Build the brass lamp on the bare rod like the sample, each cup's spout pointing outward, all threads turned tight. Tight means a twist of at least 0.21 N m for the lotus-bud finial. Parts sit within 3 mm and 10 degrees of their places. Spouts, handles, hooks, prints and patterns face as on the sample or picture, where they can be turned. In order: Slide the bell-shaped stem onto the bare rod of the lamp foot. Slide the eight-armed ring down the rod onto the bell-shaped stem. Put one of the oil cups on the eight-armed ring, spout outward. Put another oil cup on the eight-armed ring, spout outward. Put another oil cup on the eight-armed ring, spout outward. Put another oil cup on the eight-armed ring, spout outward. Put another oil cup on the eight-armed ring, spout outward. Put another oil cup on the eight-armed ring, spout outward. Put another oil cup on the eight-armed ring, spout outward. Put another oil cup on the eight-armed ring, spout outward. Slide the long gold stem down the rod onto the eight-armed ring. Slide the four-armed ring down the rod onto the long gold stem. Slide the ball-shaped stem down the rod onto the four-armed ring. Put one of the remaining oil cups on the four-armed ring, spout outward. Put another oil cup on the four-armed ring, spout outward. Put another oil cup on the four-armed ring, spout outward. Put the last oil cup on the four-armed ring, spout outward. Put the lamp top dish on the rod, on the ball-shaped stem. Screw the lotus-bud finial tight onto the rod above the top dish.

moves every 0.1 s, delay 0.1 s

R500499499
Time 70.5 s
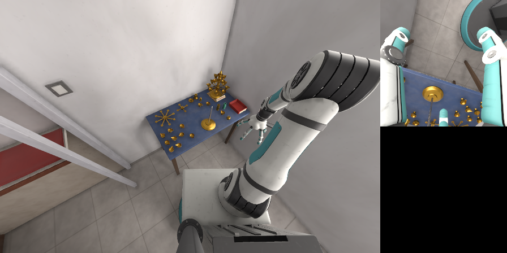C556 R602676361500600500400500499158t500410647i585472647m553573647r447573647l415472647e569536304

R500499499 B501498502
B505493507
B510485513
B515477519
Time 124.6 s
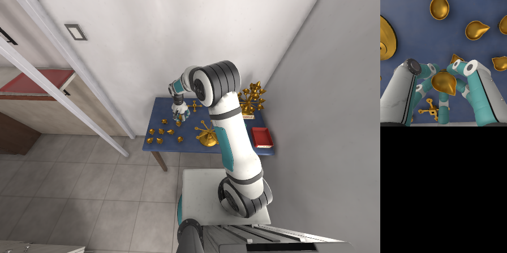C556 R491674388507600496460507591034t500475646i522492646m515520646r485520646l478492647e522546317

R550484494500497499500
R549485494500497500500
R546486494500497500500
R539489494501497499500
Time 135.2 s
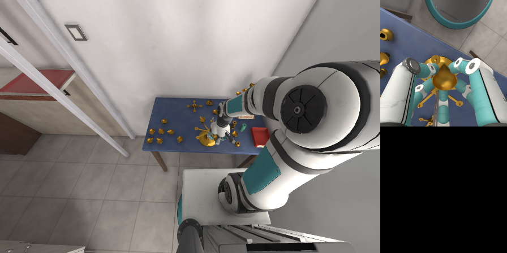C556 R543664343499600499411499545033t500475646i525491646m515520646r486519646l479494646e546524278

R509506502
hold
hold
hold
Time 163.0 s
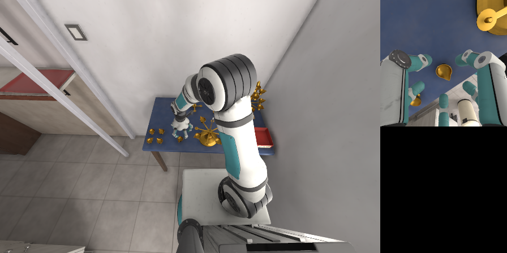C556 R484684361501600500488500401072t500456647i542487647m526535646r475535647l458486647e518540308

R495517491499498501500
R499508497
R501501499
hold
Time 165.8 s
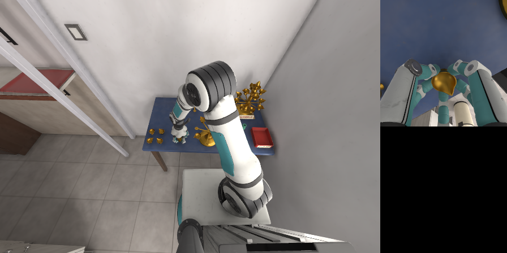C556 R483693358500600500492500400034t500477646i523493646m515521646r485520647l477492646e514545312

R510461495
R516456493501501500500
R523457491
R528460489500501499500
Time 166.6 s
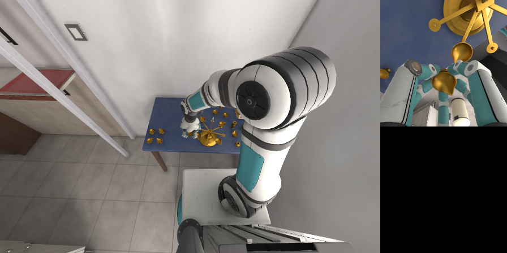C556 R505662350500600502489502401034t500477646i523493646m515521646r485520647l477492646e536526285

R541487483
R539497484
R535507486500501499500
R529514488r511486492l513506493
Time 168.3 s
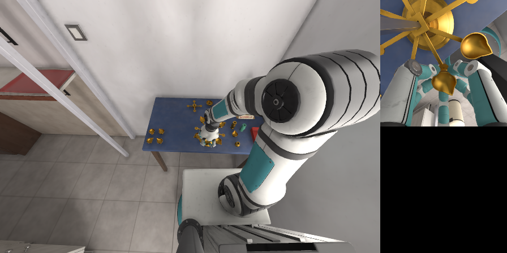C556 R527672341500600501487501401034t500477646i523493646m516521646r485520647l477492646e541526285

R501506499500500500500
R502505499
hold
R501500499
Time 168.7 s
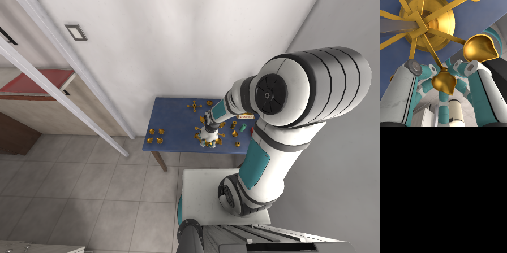C556 R527675341500600501487500401034t500477646i523493646m516521646r485520647l477492646e541526288

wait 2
Rt500508496i488503495m493491495r508490494l510505495
Rt500503499i496501499m498497499r503496499l503502499
Rt500499500i501500500m500501500r499500500l499500500
hold
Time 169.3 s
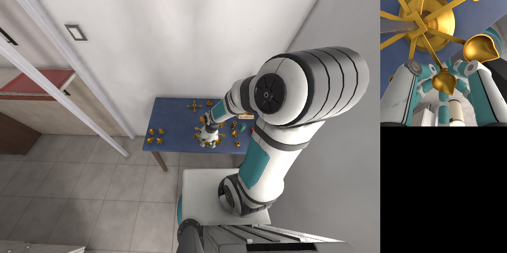C556 R527675341500600501487501401035t500476647i523493647m516522646r485521647l476492646e540526288

Rm500500499r500500499
Rt500499499i500500499m500500499r500501499l499500499
Rt500497500i503499500m502502500r499502500l497499500
Rt500492500i508497500m504506500r496506500l493498500
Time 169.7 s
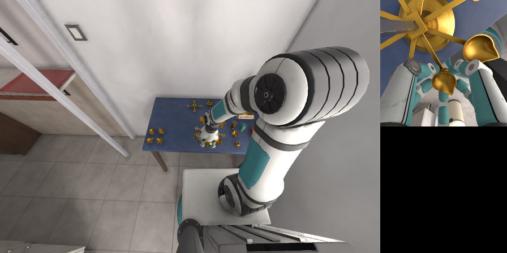C556 R527675341500600501487501401039t500474646i525493646m517523646r484522647l475492646e540526288

Rt500492500i508496500m505507500r496506500l492498500
Rm503504500l495498500
Rm501501501
hold
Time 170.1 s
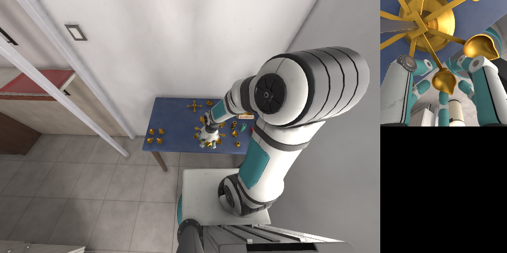C556 R527675341500600501487501401054t500466646i533489646m521529646r480528647l468489646e540526288

Rm499499500
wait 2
R501493499t500496500i504499500m502503500r498503499l496499500
R502485499t500492500i507498500m504506500r495506499l492498500
R508481498499502500500t500491500i508498500m505507500r495507500l491497500
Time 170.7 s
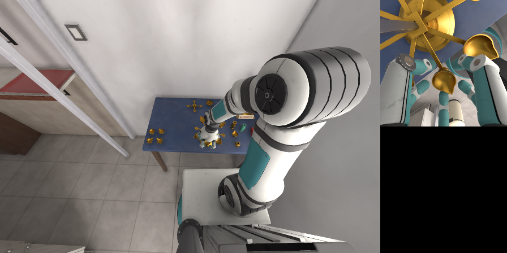C556 R527673341500600501487500401057t500464646i535488646m521530646r479530646l466489646e541525284

R515481498499504500500
R524482497499505500500i503499500
R532484497498506500500
R539488501498507500500
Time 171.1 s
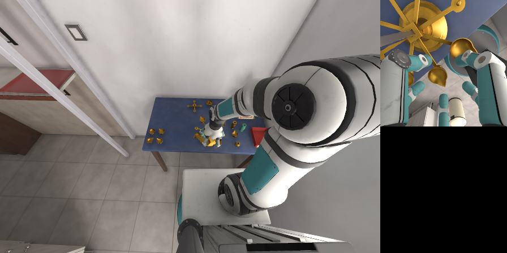C556 R535665340499600499481499402072t500456646i541487646m525536646r475535646l458486646e545524276

R543494506498507500500
R544501513498508500500
R543509520498508499500
R541515526498508499500
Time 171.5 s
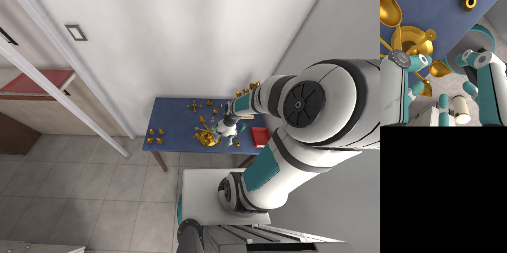C556 R553664344498600496470496405072t500456646i542487647m526536646r475535646l458486646e549525283

R538518529498508499500
R536520530499508499500
R534521530499508499500
R533522529498508499500
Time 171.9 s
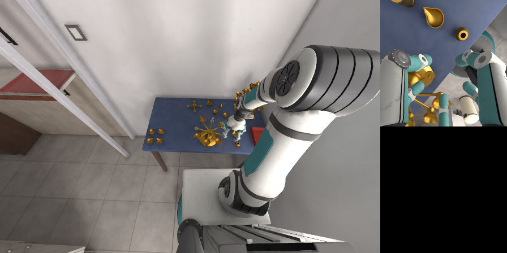C556 R570672357498600493458493409072t500456646i542487647m526536646r475535647l458486646e556532301

R531524527498508499500
R526527522499508499500
R520527516500507499500
R512522509500505499500
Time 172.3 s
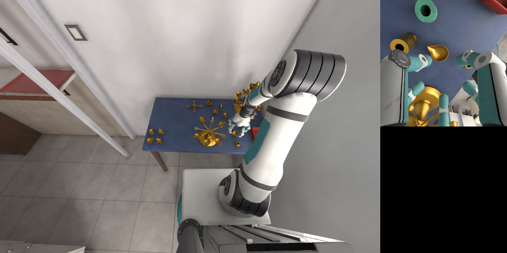C556 R582683368498599490448490415072t500456646i542487647m526536646r475535647l458486646e564542315

R505516503500503499500
R501508500
hold
hold
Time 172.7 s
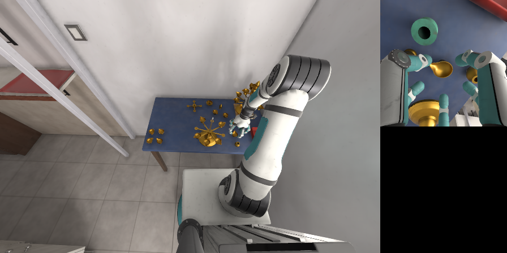C556 R584689369498599490444491417072t500456646i542487647m526536646r475535647l458486646e565545318

hold
hold
R500506499t500503500i497501500m498497500r502497500l502501500
R499513498t500504500i495501500m498496500r503496500l504502500
R499516497t500504500m498496500
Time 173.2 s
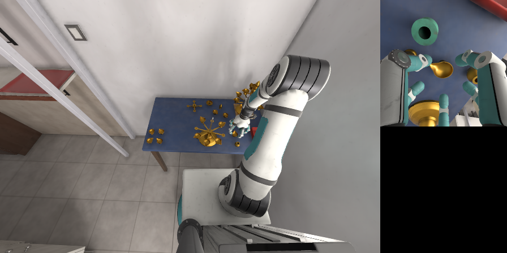C556 R584691369498599490444491417069t500457646i540487646m525535646r475534647l459486646e566546320

R499516497t500504500i495501500m497496500r503496500l504501500
R499515498t500504500i496502500m497497500r503496500l504501500
R499511498500500500500t500504500i496502500m497497500r503496500l504501500
R500505498t500504500i496502500m497496500r503496500l504501500
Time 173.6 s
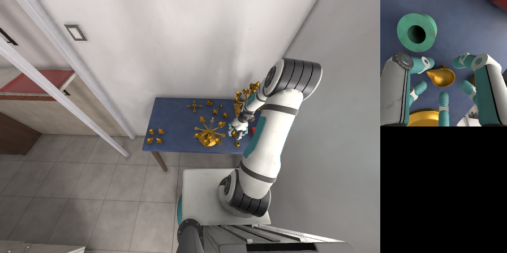C556 R583698369498599490445491417058t500463646i535489646m522530646r479529647l464488646e567550324

Rt500504500i496501500m498496500r503496500l504501500
Rt500504500i495501500m498496500r503496500l504501500
Rt500504500i495501500m498496500r503496500l504501500
Rt500504500i495502500m497497500r503496500l504501500
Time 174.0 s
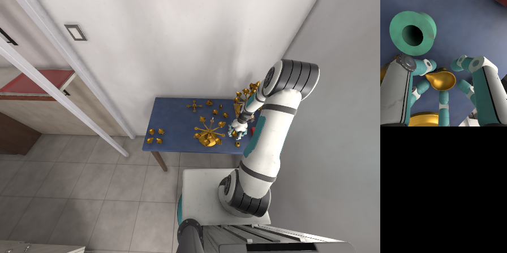C556 R583699368498599490445491417047t500468646i530490647m519526646r482525647l468489646e567550324

Rt500504500i495502500m497497500r503496500l504501500
Rt500504500i495502500m497496500r503496500l504501500
Rt500504500i495502500r503496500l504502500
Rt500504500i498501500m497496500r503495500l504502500
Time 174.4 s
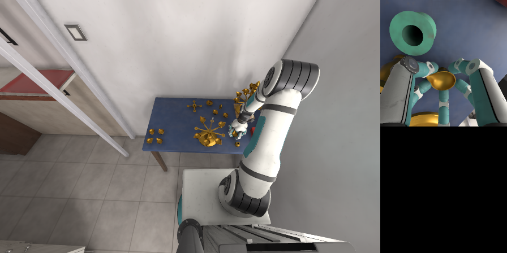C556 R583699368498599490445491417037t500473646i525492647m516522646r485521647l473491646e567550324

Rt500499500i500500499m497496500r500500499l504502500
Rt500501499i495501498m498498499r503496498l502501499
Rt500506497i489503495m495493496r506491495l507502496
Rt500511496i484505493m492490493r509487493l513504494
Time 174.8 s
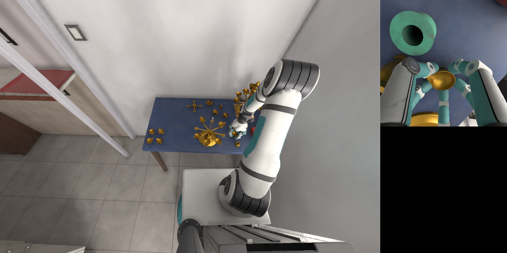C556 R583699368498599490445491417035t500473646i524492647m515520647r486520647l474492647e567550324

Rt500511495i484505492m492489493r510487492l514504493
R500498499
R500492499
R500484500t500510496i485504493
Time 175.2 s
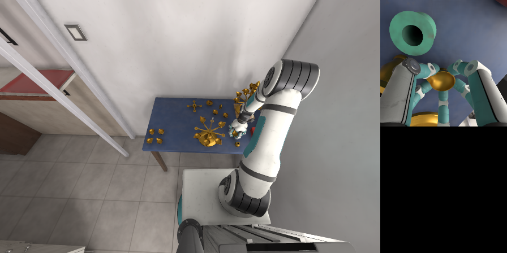C556 R583699368498599490445491417032t500475646i523493646m514519646r486519646l475492646e567549323

R499474500500501500500
R497466500500502500500
R493457502500502500500
R488452505499502501500
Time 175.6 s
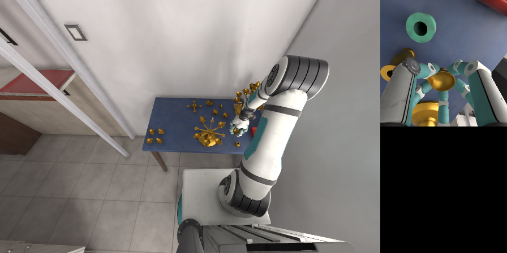C556 R582686369498599490443491418032t500475646i523493646m514519646r486518646l475492646e563541315

R480454508499503501500r510488493l514502494
R471459511
R463470515500502500500
R456481517500503500500
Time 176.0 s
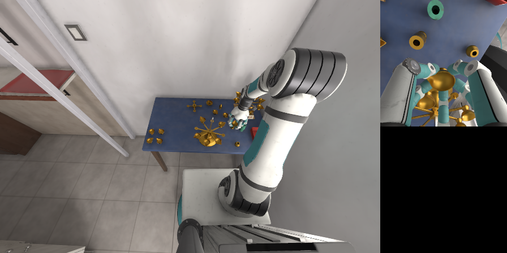C556 R572667373497599490440490420032t500475646i523493646m514519646r486518646l475492646e555535307

R453490519500503501500
R453496519500503501500
R456499517500503501500
R460500515500502501500
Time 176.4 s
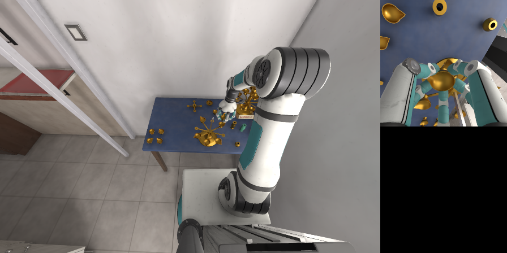C556 R551664382497599490437490423032t500475646i523493646m514519646r486518646l475492646e548536311

R472503510
R485506505500501501500
R495504502i484503493r510489493
R500501500
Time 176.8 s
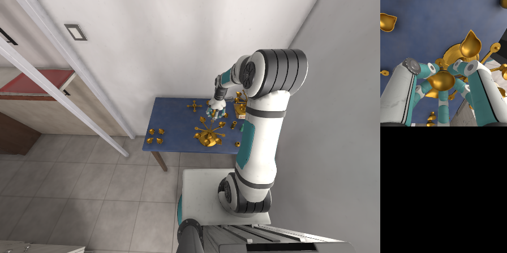C556 R540666386496599489435489425032t500475646i523493646m514519646r486518646l475492646e545539314

hold
hold
R502507499501500500500
R502514499502500500500
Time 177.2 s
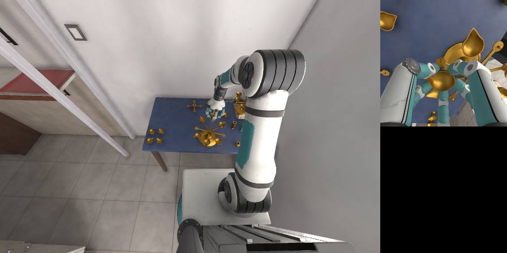C556 R540667386496599490435490425032t500474646i523492647m514519646r486518646l475492646e545539315

R502515498502500500500
R501513498502500500500
R501510499t500511495l514501494
R501507499
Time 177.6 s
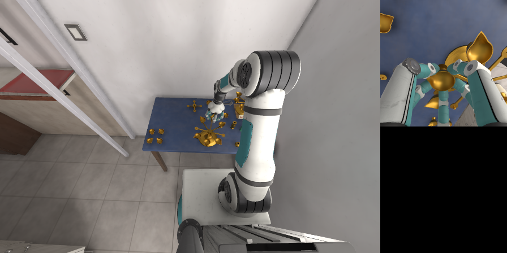C556 R541674386496600492435491424032t500474646i523492647m514519646r486518646l475492646e545541317

R501504499
hold
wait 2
Rt500506498i492501497m496495498r505494497l507501497
Rt500501500i499500500m500499500r500499500l501500500
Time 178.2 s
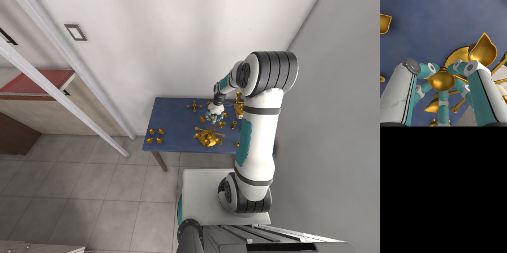C556 R541675386496600492435491424032t500474646i523492647m514519646r486518646l475492646e545541317

Rt500499500i501500500m500501500r500501500l499500500
Rr500501500
Rt500499499i500500499m500501499r500501499l500500499
Ri501499499m501501499l499499499
Rt500495500i505498500m503504500r497504500l495498500
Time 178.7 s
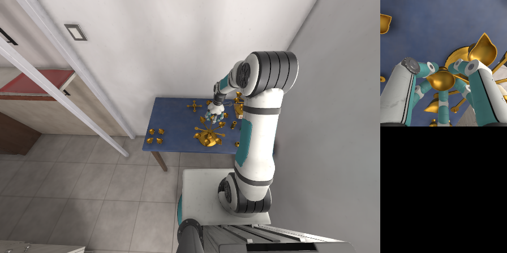C556 R541675386496600492435491424036t500472646i525492647m515520646r485520646l473492646e545541317

Rt500493500i510497499m505507500r495508500l492497500
Ri507498500m504506501l494498501
Rt500498500m503504501l497499501
Rl500500501
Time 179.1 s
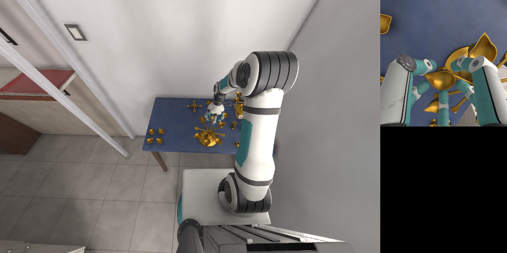C556 R541675386496600492435491424051t500465646i532490646m519526646r481527646l467489646e545541317

hold
hold
R501492500t500496500i504499500m503504500r497503500l497499500
R501486501500501500500t500492500i507498500m505507500r495506500l493498500
R502481503500505500500t500491500i508497500m505508500r495507500l492497500
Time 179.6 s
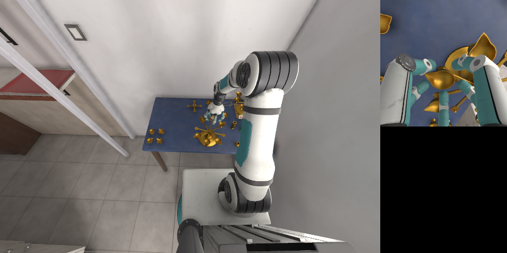C556 R541673386496600492435491424057t500464646i535489646m521529647r479529646l465489647e545540316

R504480508501510499500m504505500l494498500
R507484516501514498500
R510490524501517498500
R512499534501520498500
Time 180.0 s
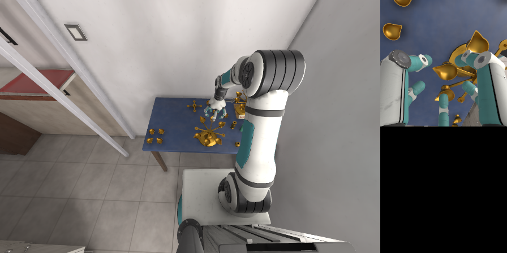C556 R543666392497600494423493436071t500456646i541486646m526535647r475535646l458486647e546540317

R514506539501523498500
R515512541501525498500
R515517540502525498500
R513524536503525498500
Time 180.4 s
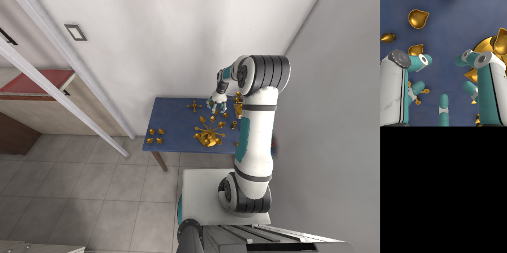C556 R549669409498600496405497468072t500456646i541486646m526535647r474535646l458486647e548552329

R511529530503525498500
R508531522502522499500
R505530513502519499500
R503524505502514499500
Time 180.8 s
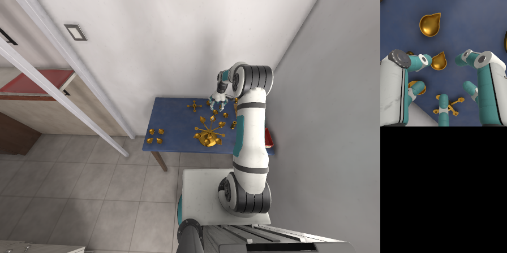C556 R553683421499600498400499503072t500456646i541486646m526535647r474535646l458486647e550564338

R501516501502509499500
R501507499501505500500
hold
hold
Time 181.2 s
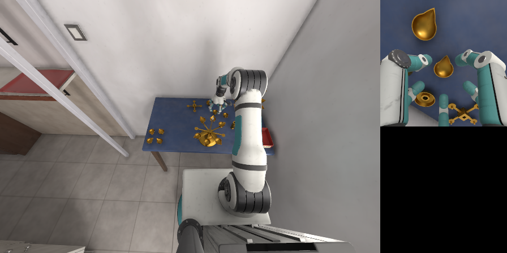C556 R553689422500600500401500515072t500456646i541486646m526535647r474535646l458486647e550567339

R500499499
R500500499t500501500i499501500m499499500r501499500l502501500
R500505500500499500500t500504500i496502500m497496500r503496500l505502500
R500512500500498500500l505502500
R499516499500498500500t500504500i495501500m497496500r502496500l505502500
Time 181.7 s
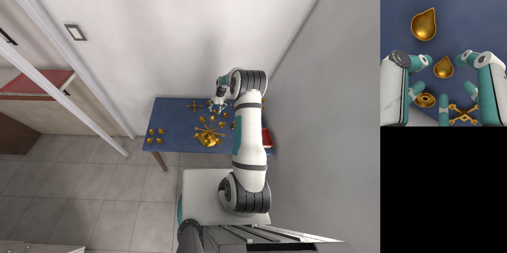C556 R553691423500600500401500514067t500459646i539487646m524533647r476533646l461487647e550568340

R499517499500498500500t500504500i495501500m497496500r502496500l506502500
R500514500t500504500i495501500m497496500r502496500l505502500
R501510500t500504500i496502500m497496500r503497500l506502500
R501505499t500504500i496502500m497496500r503497500l506502500
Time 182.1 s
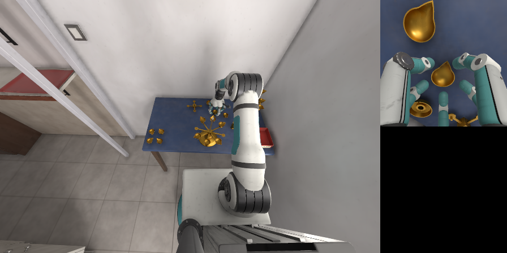C556 R553698423500600500401500512056t500463646i534489646m521529647r478529646l467490647e549573342

Rt500504500i496502500m497496500r503497500l506502500
Rt500504500i495501500m497496500r503496500l506502499
Rt500504500i495501500m497496500l506502499
R500499499t500504500i495501500m497496500r503496500l505501500
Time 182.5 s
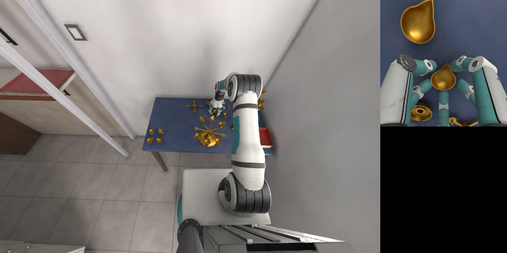C556 R553699423500600500401500512046t500469646i529491647m518524647r482525646l474492647e549573343

Rt500504500i495502500m497496500r503496500l505501500
Rt500504500i499500500m497496500l500499500
Rt500499500m499499499r503496500
Rt500499500i501500499m500500499r503496500l499500499
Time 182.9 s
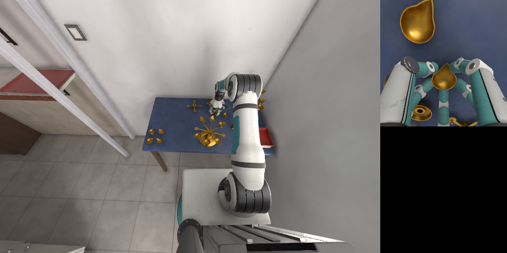C556 R552699423500600500401500512038t500472647i527491647m515521647r485521647l476492647e549573343

Rt500501500i498501499m499498499r500499500l501501499
Rt500506498i493503497m495493497r502496497l507503497
Rt500510497i487504495m492489495r506492495l513504495
R501498499t500512495i484505493m490486492r509488493l516505492
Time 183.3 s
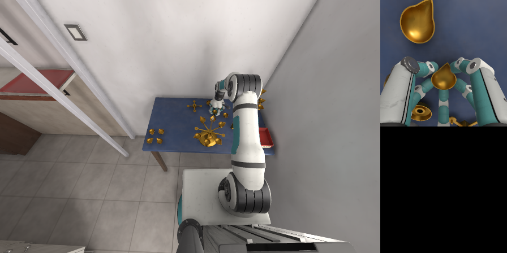C556 R552699423500600500401500512035t500472646i526492646m514520646r486519646l477492646e549573343

R501492499i485504493
R501484499500498500500
R500475498500496500500r507490494l514505493
R500468496501494500500
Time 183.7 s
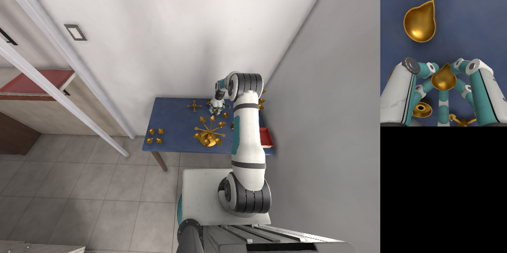C556 R553694422500600500400500510033t500473646i525492646m514520646r487519646l478492646e549569340

R501459492501492501500
R502454486500491501500
R502454479500490501500
R502458471500490500500
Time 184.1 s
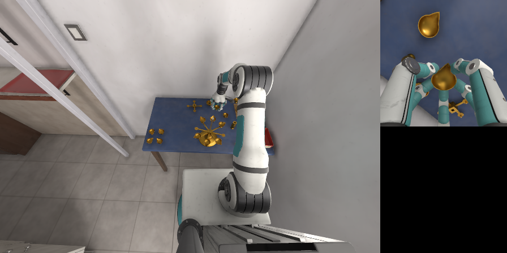C556 R553677418499600501400499497033t500473646i525492646m514520646r486519646l478492646e550555331

R503466462500490500500i485503493m492486492
R503475455500489501500
R503484451500489501500
R503490449500490500500
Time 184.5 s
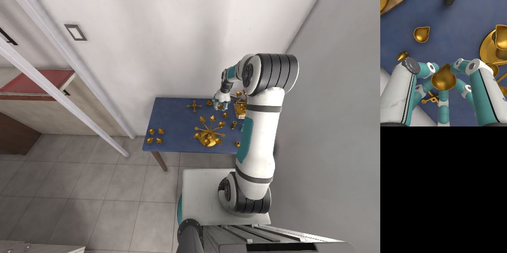C556 R554663401498600502402499481033t500473646i525492646m514520646r487519646l478492646e550540315

R504495449500490500500
R504499449500490500500
R503501448500490500500
R503502449501490501500
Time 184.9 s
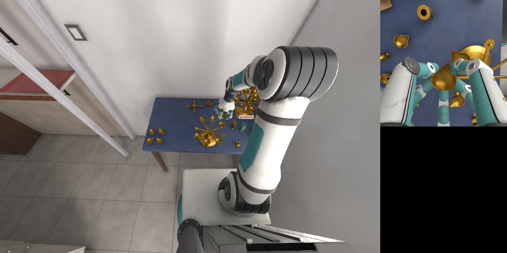C556 R555662379498600502406499466033t500473646i525492646m514520646r487519646l478492646e550531300

R503503453501491501500
R503504459500492500500
R502506471499494500500i485503494m493485493
R502508483499496500500
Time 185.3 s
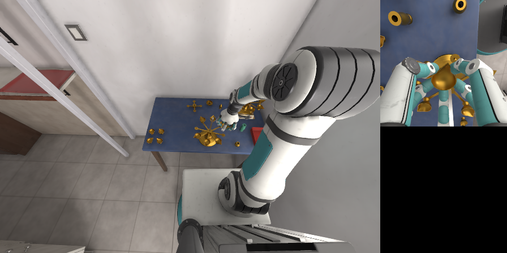C556 R556664360497600504411499454033t500473646i525492646m514519646r487519646l478492646e549526289

R501505493500498500500
hold
hold
hold
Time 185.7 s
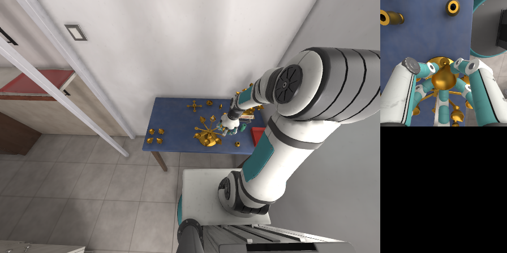C556 R556666357497600503413499452033t500473646i525492646m515519646r487519645l478492646e550526289

R501505499
R502511499500500501500
R502513499
R502512499
